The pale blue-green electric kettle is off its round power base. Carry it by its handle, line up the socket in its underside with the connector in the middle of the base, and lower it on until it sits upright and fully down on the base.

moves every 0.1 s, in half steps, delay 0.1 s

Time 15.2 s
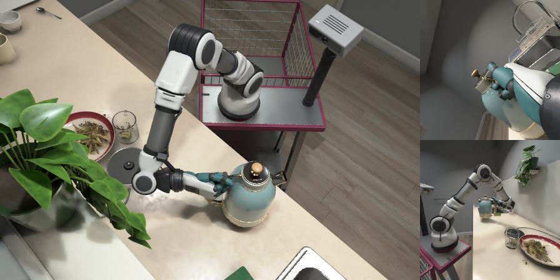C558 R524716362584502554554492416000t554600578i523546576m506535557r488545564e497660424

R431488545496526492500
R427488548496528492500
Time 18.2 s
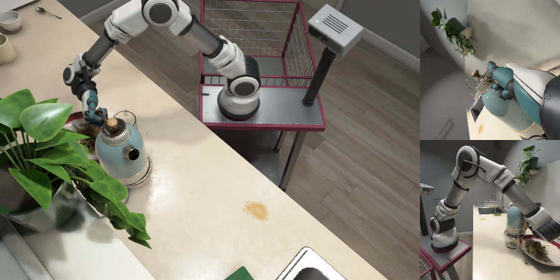C558 R439718405594500465465493407000t554600578i523546577m506535557r488545564e472663469

hold
hold
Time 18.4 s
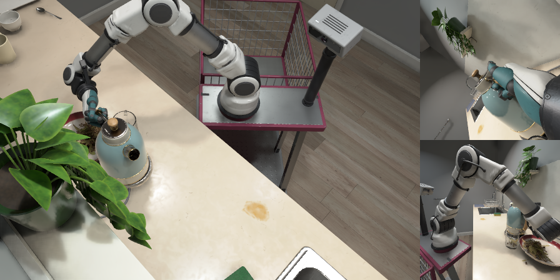C558 R439718405594501465465492407000t554600578i523546576m506535557r488545564e472663469

hold
R504492506
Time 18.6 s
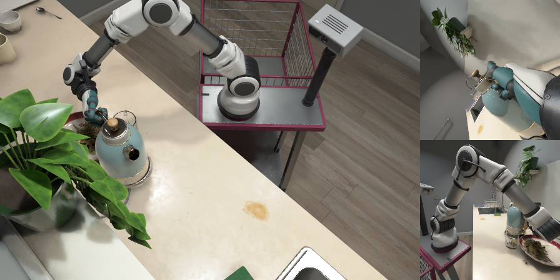C558 R439718405594501465465492407000t554600578i523546577m506535557r488545564e472663469

R505494508
R507496511493500502500
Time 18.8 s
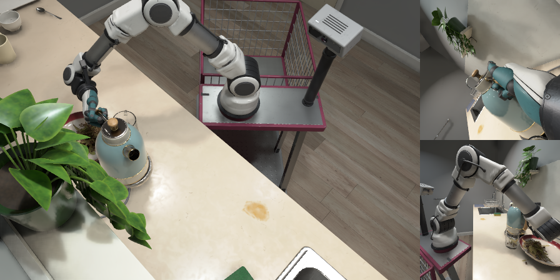C558 R439718405594501465465492407000t554600578i523546577m506535557r488545564e472663469

R507496511
R505498508
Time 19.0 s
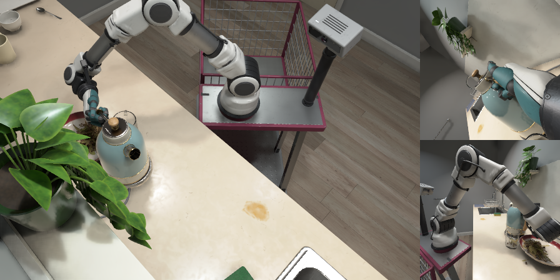C558 R440719406594502465465492407000t554600578i523546576m506535557r488545564e473663469

R504498508494500500500
R504500506
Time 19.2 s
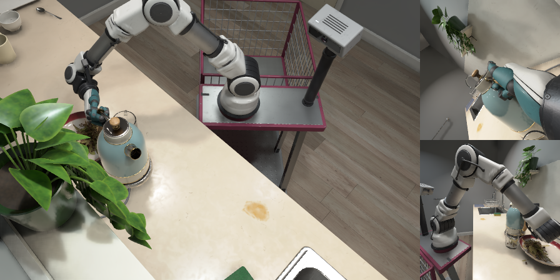C558 R440719407594502465465492407000t554600578i523546576m506535557r488545564e473663469

R503500503
R504502501
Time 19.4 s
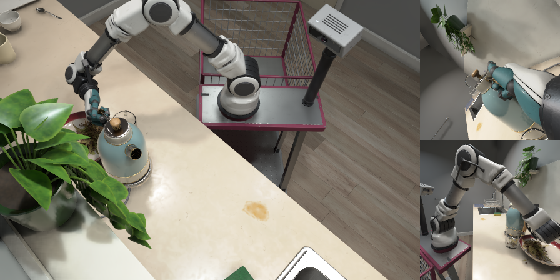C558 R440720407594502465465493407000t554600578i523546577m506535557r488545564e473663469

R501502503
R503500503
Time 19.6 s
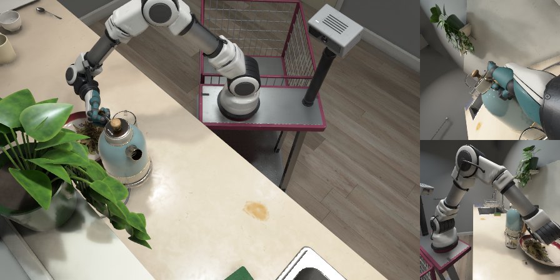C558 R440722407594502465465493407000t554600578i523546576m506535557r488545564e472664469

R503500503
R503500503
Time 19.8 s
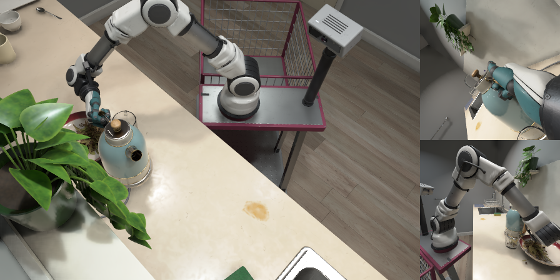C558 R440723407594502465465493407000t554600578i523546577m506535557r488545564e471664469

R501502503
R501502503
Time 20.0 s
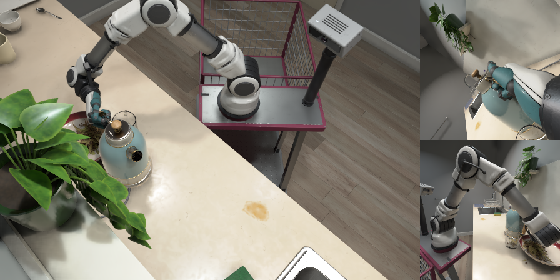C558 R440724407594502465465493407000t554600578i523546576m506535557r488545564e471664469

R501506503
R501490503
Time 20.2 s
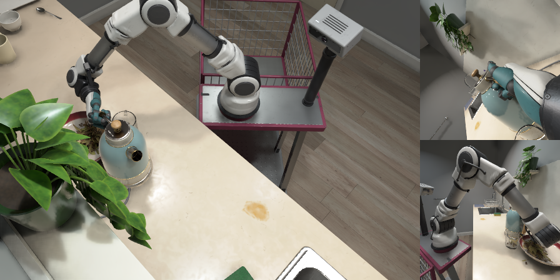C558 R440724407594503465465492407000t554600578i523546576m506535557r488545564e471665469

hold
hold
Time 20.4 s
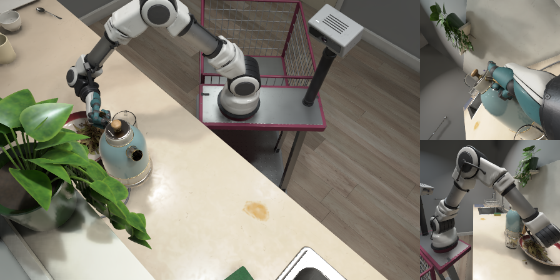C558 R440724407593503465465492407000t554600578i523546576m506535557r488545563e471665469

R503492503
hold
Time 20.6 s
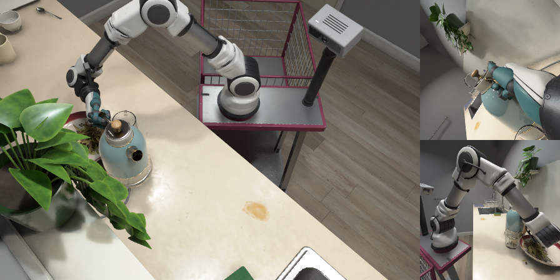C558 R440724407594503465465492407000t554600578i523546576m506535557r488545563e471665469

hold
hold
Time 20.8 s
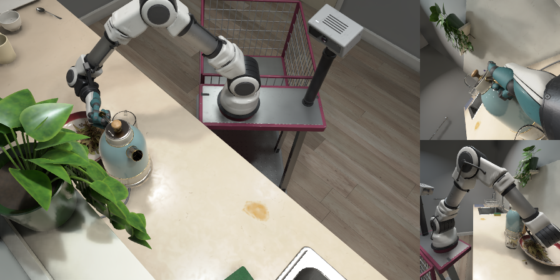C558 R440724407594503465465492407000t554600578i523546576m506535557r488545563e471665469

hold
R501498498501510503500m499502496
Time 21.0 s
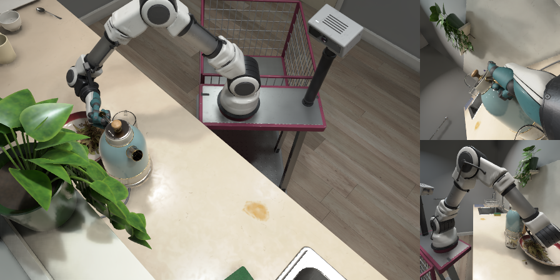C558 R440724407594503465465492407000t554600578i523546576m506535557r488545563e471665469

R498508495517518511500t502499501i500502502m499503508r500500504
R493510495522524514500t506498501i499511514m499513531r500508523
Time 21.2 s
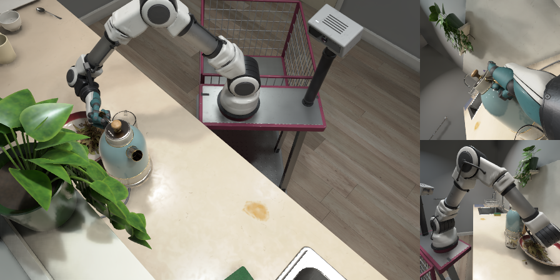C558 R440724407593504463463494407000t554600578i523545576m506535557r488545564e472664469

R490510498522526514500t509496502i499522522m499535547r499516532
R487508500521526514500t508497502i499521519m499535538r500522530
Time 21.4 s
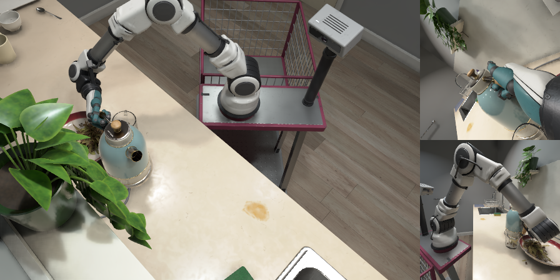C558 R439726406588515455454500411000t557599578i522549585m506540576r487546577e478659469

R489502502519522513500i501515511m500525518r500516515
R489500500514514509500i501509504m500514507r499510506
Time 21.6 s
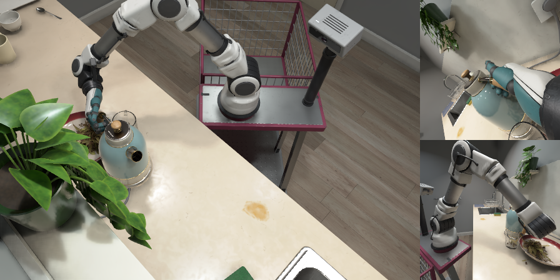C558 R437727406584521450448503415000t562597579i522563596m505559599r488558594e480657469

R486496503i501504501m500509504
R473490509503502503500i500502500m500504502
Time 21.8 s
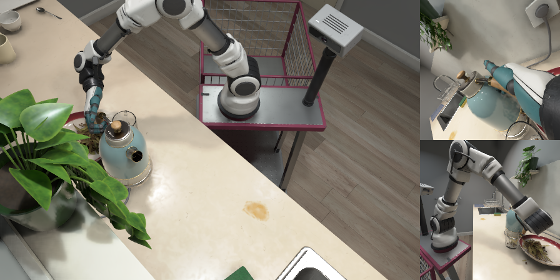C558 R435727405580527446443506418000t564596580i523570600m505571605r488567600e482655468

R463482514503500503500m500501500
R454474522503500503500m500498499
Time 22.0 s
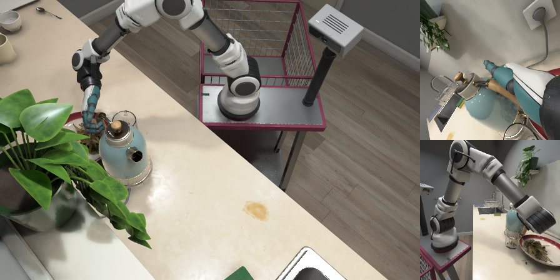C558 R433727406580527446443507418000t564596580i523571600m505575607r487568600e482655468

R453468525503500503500
R451464529503500503500
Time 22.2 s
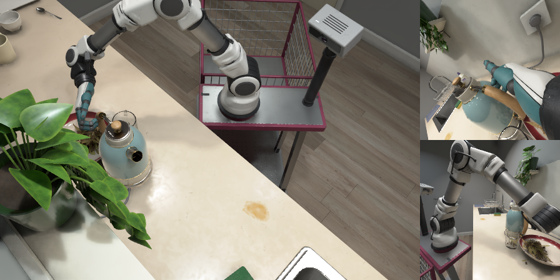C558 R428725408579529447443507418000t564596580i522571600m505574606r487568600e481656469

R453462530
R453462530501500503500
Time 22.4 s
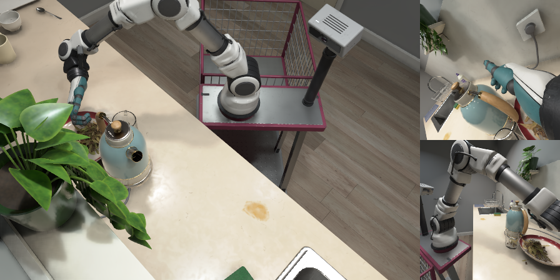C558 R423721410579531447443507418000t564596580i522571600m505573606r487568600e479658469

R458462529501500503500
R470468523501500503500
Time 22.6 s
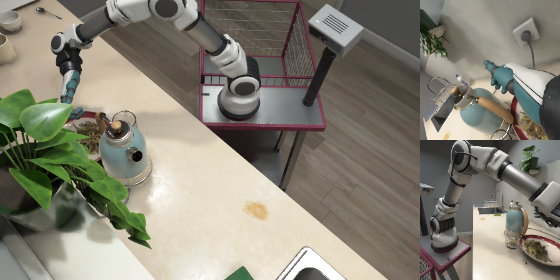C558 R418718413579532447443507418000t564596580i522571600m505573606r487568600e477659470

R481478517
hold
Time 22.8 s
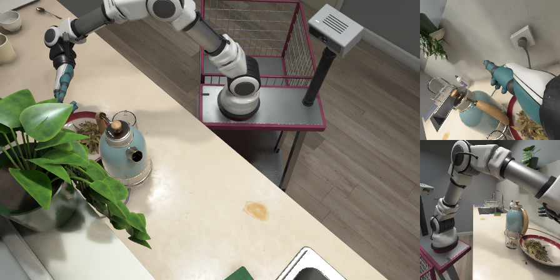C558 R414715416579533448443507418000t564596580i522571600m505573606r487568600e476660471

R499494504500500500500
hold
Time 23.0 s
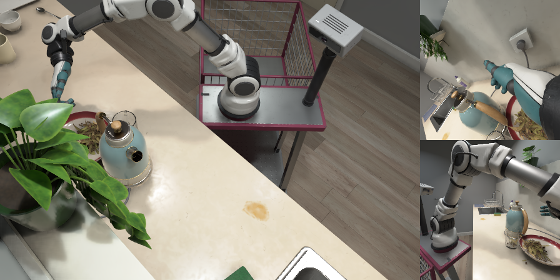C558 R413714417579533448443507418000t564596580i522571600m505573606r487568600e475660471

hold
hold
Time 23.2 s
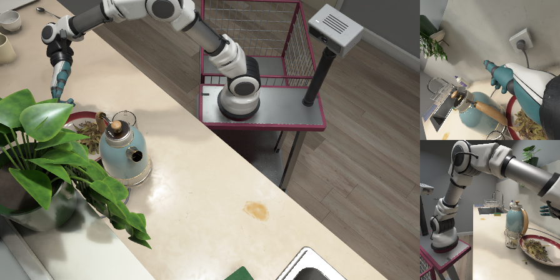C558 R413714416579533448443507418000t564596580i522571600m505573606r487568600e475660471

hold
hold
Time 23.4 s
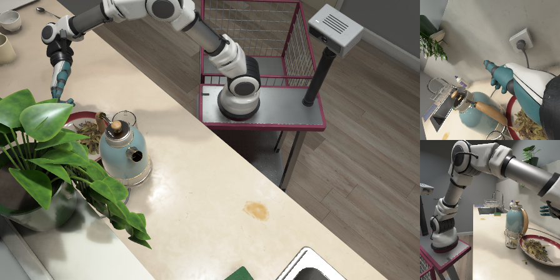C558 R413714416579533448443507418000t564596580i522571600m505573606r487568600e475660471

hold
hold
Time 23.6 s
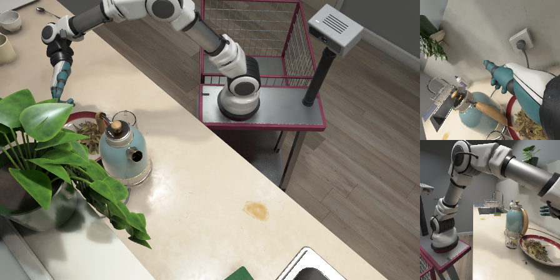C558 R413714416579533448443507418000t564596580i522571600m505573606r487568600e475660471

hold
hold
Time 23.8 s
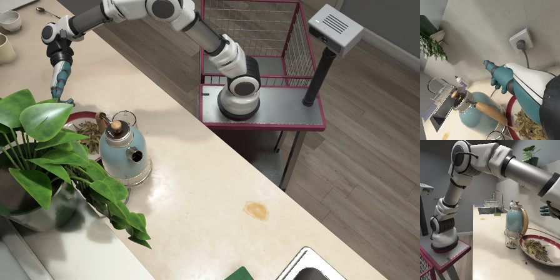C558 R413714416579533448443507418000t564596580i522571600m505573606r487568600e475660471

done
